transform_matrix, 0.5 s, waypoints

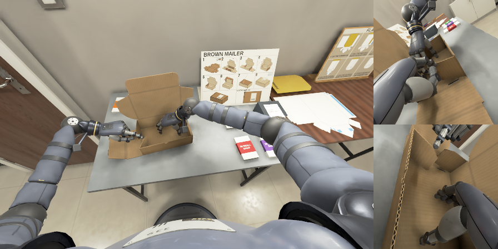R 524 35 17, 1 0 -100, 23 97 0, 84, tips 15 0 126, 21 96 126, 4 101 125, -13 100 122, -27 98 106. L 476 223 50, -4 -39 -92, -15 91 -38, 0, tips 33 -78 94, 29 -110 121, 6 -41 64, -10 -37 59, -22 -37 55. Base. Head -6 54. Camera 121 -7 628, 59 -6 -81, -11 -99 0
right matrix: -0.973 0.229 0.008 0.524 0.229 0.973 -0.001 0.035 -0.008 0.001 -1.000 0.017; gripper: 0.084; thumb: 0.015 0.000 0.126; index: 0.021 0.096 0.126; middle: 0.004 0.101 0.125; ring: -0.013 0.100 0.122; little: -0.027 0.098 0.106
left matrix: -0.987 -0.155 -0.038 0.476 -0.128 0.913 -0.387 0.223 0.094 -0.377 -0.921 0.050; gripper: 0.000; thumb: 0.033 -0.078 0.094; index: 0.029 -0.110 0.121; middle: 0.006 -0.041 0.064; ring: -0.010 -0.037 0.059; little: -0.022 -0.037 0.055
base: 0.000 0.000 0.000
head: -0.106 0.941

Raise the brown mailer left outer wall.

right matrix: -0.974 0.227 -0.003 0.522 0.227 0.974 -0.018 0.031 -0.001 -0.018 -1.000 0.005; gripper: 0.083; thumb: 0.015 -0.001 0.125; index: 0.021 0.098 0.126; middle: 0.004 0.098 0.126; ring: -0.013 0.100 0.121; little: -0.028 0.099 0.105
left matrix: -0.987 -0.155 -0.040 0.484 -0.128 0.914 -0.384 0.240 0.096 -0.374 -0.922 0.074; middle: 0.005 -0.041 0.064; ring: -0.010 -0.038 0.059
head: -0.103 0.940
